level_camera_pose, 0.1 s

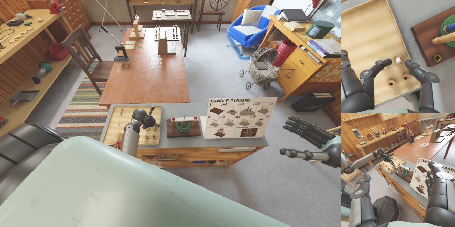R 400 390 170, -77 27 58, 63 14 77, 126, tips 0 -75 145, 23 74 147, 0 74 147, -23 74 147. L -120 748 421, 17 93 34, 89 0 -45, 29, tips 0 24 145, 23 -102 129, 0 -23 147, -23 -103 129. Base. Head 22 56. Camera 835, 0 83 56, 100 0 0
R600597292423527558563514577126t500500500i500500500m500500500r500500500 L470687355517593534589500455029t500500500i500500500m500500500r500500500 B500500500 E500500

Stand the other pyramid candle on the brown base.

L470691355517592534589500455029t500499500i500501501 E500499
